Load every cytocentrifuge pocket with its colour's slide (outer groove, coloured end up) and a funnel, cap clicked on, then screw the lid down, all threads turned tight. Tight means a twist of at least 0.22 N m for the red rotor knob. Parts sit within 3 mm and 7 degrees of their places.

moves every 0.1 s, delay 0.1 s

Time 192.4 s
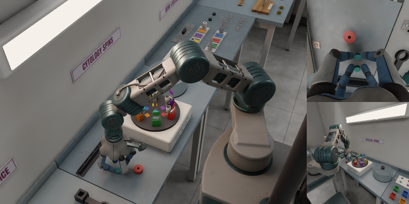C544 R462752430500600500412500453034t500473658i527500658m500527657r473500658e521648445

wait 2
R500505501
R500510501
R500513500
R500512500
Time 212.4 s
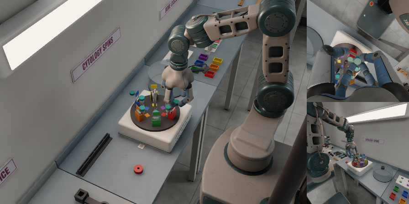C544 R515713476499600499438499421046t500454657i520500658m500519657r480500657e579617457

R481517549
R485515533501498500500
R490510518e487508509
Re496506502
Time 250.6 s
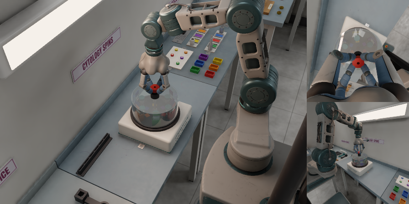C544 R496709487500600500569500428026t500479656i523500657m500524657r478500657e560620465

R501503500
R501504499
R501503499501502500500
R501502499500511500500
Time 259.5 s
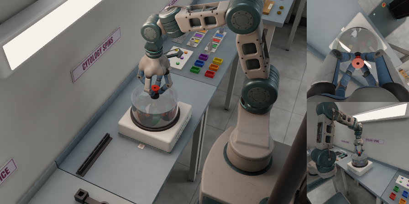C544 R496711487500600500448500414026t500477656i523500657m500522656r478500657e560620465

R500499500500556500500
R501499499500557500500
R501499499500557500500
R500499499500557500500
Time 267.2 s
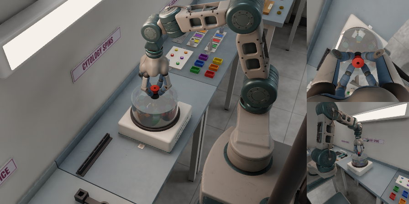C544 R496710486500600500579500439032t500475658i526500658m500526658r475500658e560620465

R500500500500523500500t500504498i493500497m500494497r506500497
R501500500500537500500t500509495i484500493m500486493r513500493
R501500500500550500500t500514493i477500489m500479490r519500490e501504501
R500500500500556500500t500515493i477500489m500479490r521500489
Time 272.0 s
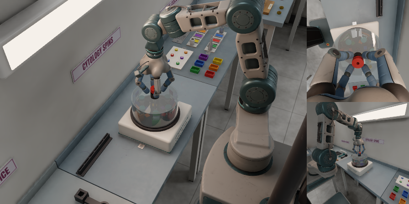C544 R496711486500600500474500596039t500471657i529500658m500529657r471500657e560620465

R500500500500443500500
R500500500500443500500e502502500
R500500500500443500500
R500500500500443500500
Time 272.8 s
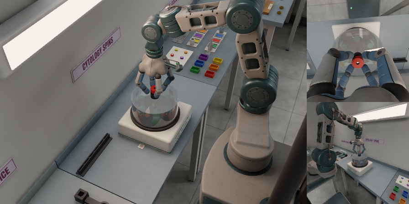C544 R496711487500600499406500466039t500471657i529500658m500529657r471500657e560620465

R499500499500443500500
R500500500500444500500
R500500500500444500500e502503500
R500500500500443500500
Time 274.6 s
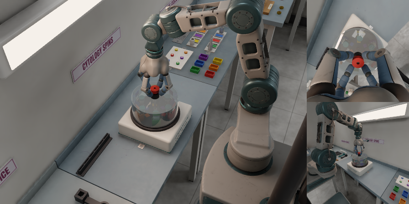C544 R496711487500600500581500442038t500472657i528500658m500529657r471500657e560620465

R500500500500506500500t500504500i497500500m500496500r505500500
R500500500500514500500t500499500i500500499m500499500r501500500
R500500500500523499500t500505498i490500496m500492497r508500497
R500500500500538499500t500510495i481500491m500484492r516500492
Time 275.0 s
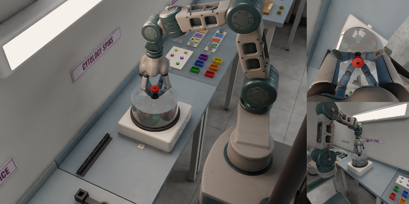C544 R496711487500600500577500436031t500475658i526500658m500525658r475500658e560620465

R500500500500550500500t500514493i476500488m500479489r523500488e501504501
R500499500501555500500i478500489
R500499500501556500500r521500489
R500499500500557500500
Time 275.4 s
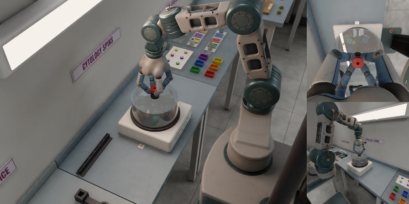C544 R496711487500600500528500404026t500477656i522500657m500522656r478500657e560621465

R500499500500557501500
R500499500500557500500
R500499500500557500500
R500499500500557500500
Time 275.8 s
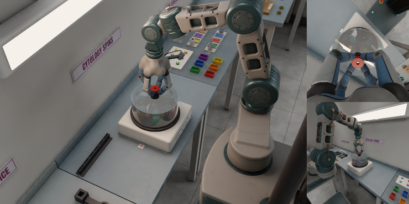C544 R496711487500600500449500414026t500477656i522500657m500522656r478500657e560621465

R500499500500557500500
R500499500500557500500
R500499499500557500500e502502500
R500499499500557500500
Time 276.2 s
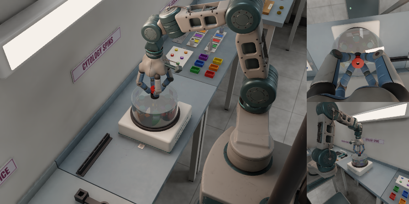C544 R496711487500600500400500490026t500477656i522500657m500522656r478500657e560620465

R500499499500556500500
R500499500500556500500
R500498500500557500500
R500499499500557500500
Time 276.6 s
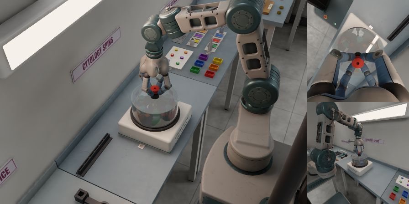C544 R496711487500600500425500567026t500477656i522500657m500522656r478500657e560620465

R500499499500557500500
R500498499500557500500
R500498499500556500500e502503500
R500499500500556500500
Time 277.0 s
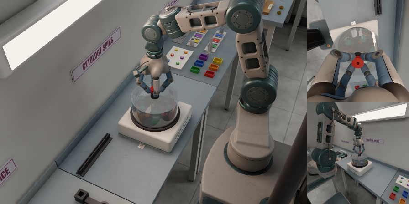C544 R496711487500600500489500599026t500477656i522500657m500522656r478500657e560620465

R500498499500557501500
R500499500500557500500
R500498499500557500500
R500498499500557500500
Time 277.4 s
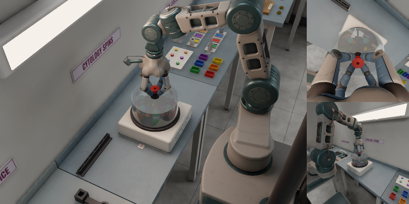C544 R496711487500600500573500569026t500477656i522500657m500522656r478500657e560620465

R500498500500554500500
R500498500500540500500
R500498500500525500500
R500498500500512500500
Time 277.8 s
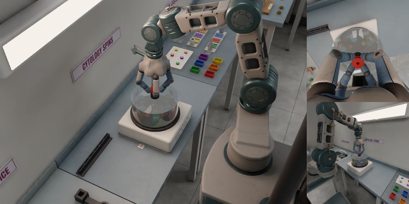C544 R496711487500600500600500502026t500477656i522500657m500522656r478500657e560620465

Rt500507497i484500492m499488494r514500493
Rm499488494
Rm499488494
Rm499488494
hold
R500498499
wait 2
R500497499500499500500t500504499i492500497m499494498r507500497
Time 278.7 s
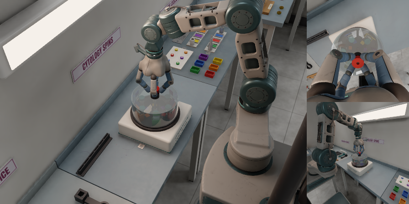C544 R496711487500600500600500492027t500477656i523500657m500523656r477500657e560620465

R500497499500497500500t500501500i499500500m500501500r499500500
R500498499500496500500t500498500i502500500m500502500r498500500
R500498500500494500500t500497500i503500500m500503500r497500500
R500499500500486500500i502500499
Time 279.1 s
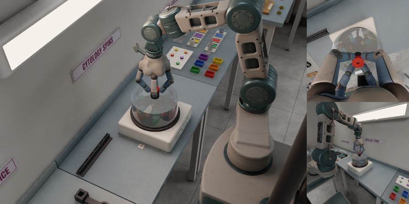C544 R496711486500600500600500496031t500475657i525500658m500525657r475500657e560620465

R500500500500477500500
R500501500500463500500
R500500500500450500500
R500500500500444500500
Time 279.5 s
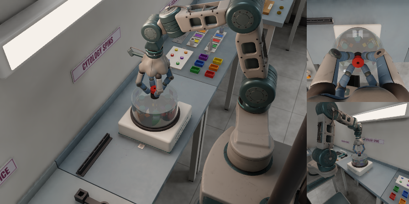C544 R496711487500600500593500538034t500473657i527500657m500527657r474500657e560620465

R500500500500444500500t500499500i502500500m500501500r498500500e502503500
R500500500500444500500t500498500m500502500r497500500
R501500500500443500500
R500500500500443500500i501500500
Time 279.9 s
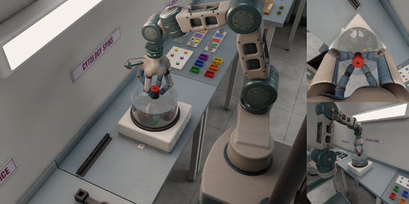C544 R496711487500600500535500594037t500472657i528500657m500528657r472500657e560620465

R500500500500443500500
R500500500500443500500
R500500500500444500500t500499501m500501501
R500500500500444499500
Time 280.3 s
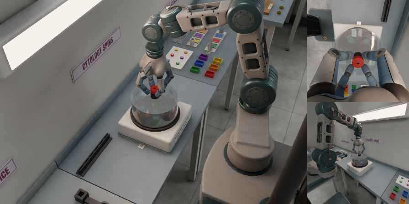C544 R496711486499600500454500589038t500471657i529500657m500529657r471500657e561620465

R500500500500443499500
R500500500500443500500
R500500500500443500500i501500501
R500500500500443500500e502502500
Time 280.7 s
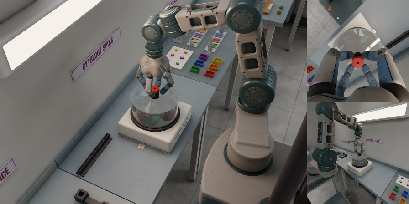C544 R496711487500600500407500537040t500470658i529500657m500530658r471500657e560620465

R500500500500444500500
R501500499500444500500
R500500499500443500500
R499500500500443500500
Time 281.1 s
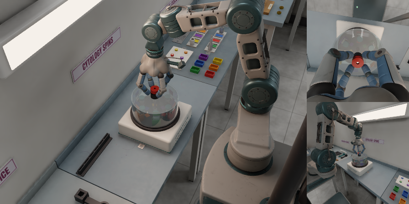C544 R496711486500600499415500447040t500470658i530500658m500530658r471500657e560620465

R500500500500444500500
R500500500500444500500
R500500500501443500500
R500499500501443500500
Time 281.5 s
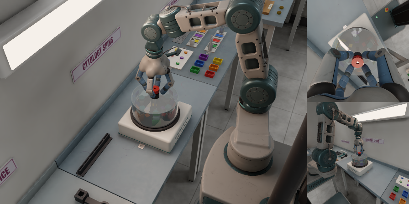C544 R496711486500600499481500402040t500470658i530500658m500530658r471500657e560620465

R500499500500443500500e502503500
R500500500500443500500
R501500500500446500500
R499500500500460500500
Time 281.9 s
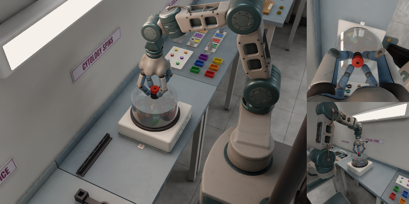C544 R496711486500600500560500420040t500470658i530500658m500530658r471500657e560621465

R499500500500476500500
R500500500500489500500
hold
hold
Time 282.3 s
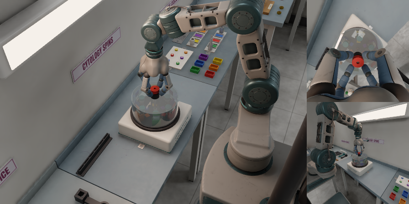C544 R496711487501600500582500443040t500470658i530500658m500530658r471500657e560621465

hold
hold
R500501500
hold
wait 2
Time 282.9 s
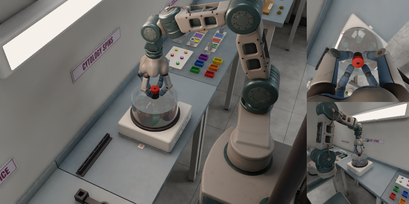C544 R496711487501600500582500442040t500470658i530500658m500530658r471500657e560621465

R500500500500501500500t500506500i494500500m500494500r504500501
R500500500500502500500
R500500500500504500500t500506500i494500500m500494500r505500500
R500500499500506500500t500501500m500494500r506500500
R500500499500513500500i499500499m500499499r506500499
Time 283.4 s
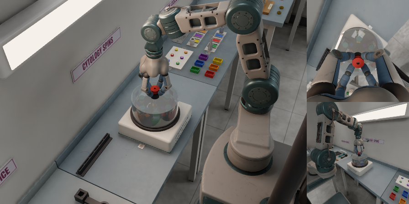C544 R496711487501600500580500440031t500475658i526500658m500525658r474500658e560621465

R500500500500523500500t500505498i493500497m500494497r505500498
R500501500500537500500t500512495i484500493m500486493r512500494
R501500500500548500500t500516492i476500488m500479489r519500489
R501500500500553500500t500516492i475500487m500477488r521500488
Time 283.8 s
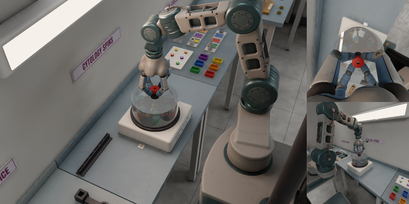C544 R496711486500600500563500422028t500476658i525500658m500523657r477500658e560620465

R500500500500554500500i476500488m500478489
R500499499500554500500i477500488r520500489e502503500
R500499499500554500500t500515493
R501499499500554500500
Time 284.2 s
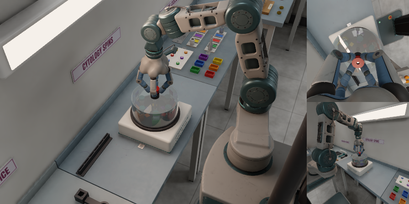C544 R496711487500600500491500400026t500477657i523500657m500522657r478500657e560621465

R500499499500554500500
R500499499500554500500
R500499499500554500500
R500499499500554500500
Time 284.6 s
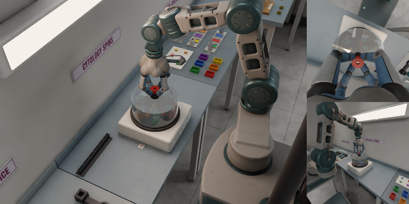C544 R496711487500600500417500444026t500477657i523500657m500522657r478500657e560621465

R500499499500554500500
R500499499500554500500
R500499499500554500500
R500499499500554500500e502502500
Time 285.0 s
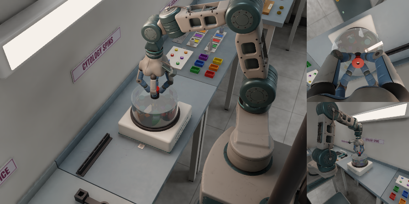C544 R496711487500600500402500519026t500478657i523500657m500522657r478500657e560620465

R500499499500554500500
R500499499500554500500
R499499499500554500500
R500499499500554500500
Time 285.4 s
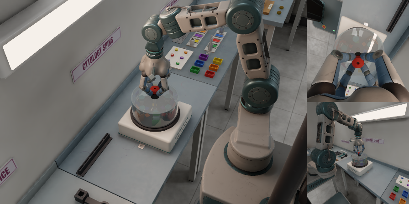C544 R496711487500600500445500583026t500478657i523500657m500522657r478500657e560620465

R499499499500554500500
R499499499500554500500
R499499499500554500500e502503500
R499499499500555500500
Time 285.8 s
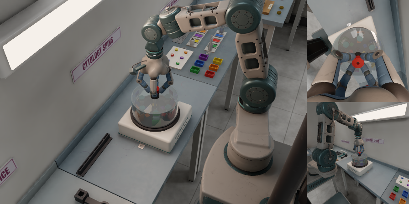C544 R496711487500600500520500598026t500478657i523500657m500522657r478500657e560620465

R500498499500555501500
R499499500500555500500
R500499500500553500500i477499488m501478489r520499489
R500499500500540500500i477499488m501478488r521499489
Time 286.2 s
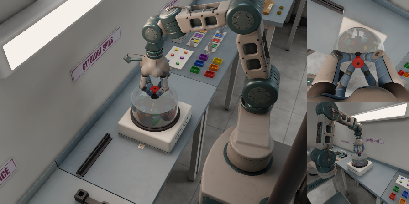C544 R496711486500600500577500564025t500478657i523500657m500523657r478500657e560621465

R500499500500526500500i477499488m501477488r521499489
R500499500500514500500i477499488m501477488r521499489
Ri477499488m501477488r521499489
Ri477499488m501477488r521499489
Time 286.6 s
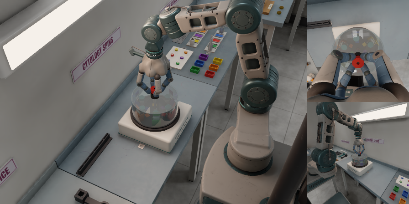C544 R496711487500600500598500520026t500478657i523500657m500523657r478500657e560620465

Ri477499488m502477488r521499489
Rt500511495i482499491m501483491r516499492
Rt500504499i494500498m500494498r505500498
Rt500499500i501500500m500501500r499500500
Rt500497500i503500500m500503500r497500500
Rt500495500i505500500m500504500r496500500
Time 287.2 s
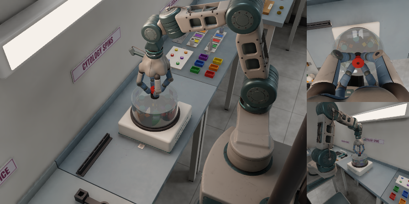C544 R496711487500600500598500519028t500477657i524500658m500524658r476500657e560620465

Rt500490499i510500499m500509499r490500499
Rt500491500i508500500r492500500
Rt500495500i505500500m500505500
hold
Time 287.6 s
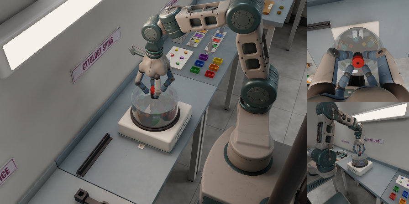C544 R496711487500600500599500517045t500468657i532500657m500532657r468500657e560620465

hold
R500497500t500489500i511500500m500511500r489500500
R500494500
R500485499r491500500
R503475498500498500500
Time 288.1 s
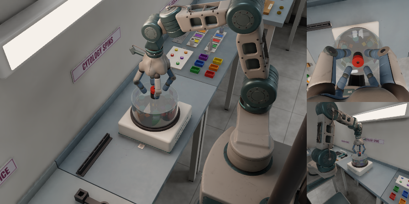C544 R496710487500600500599500517058t500461657i538500658m500538658r462500657e560620465

R512466494500492500500
R524461488500483500500
R538463481500473500500
R544469477500468499500
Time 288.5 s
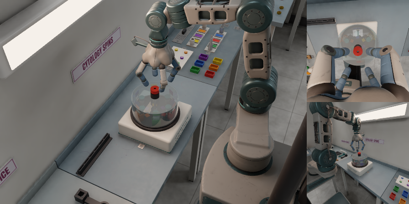C544 R499699485499600500597500525070t500455657i544500658m500544657r456500657e569617462

R536480481500475499500
R522490488500484499500
R509497495
R503500499499498499500
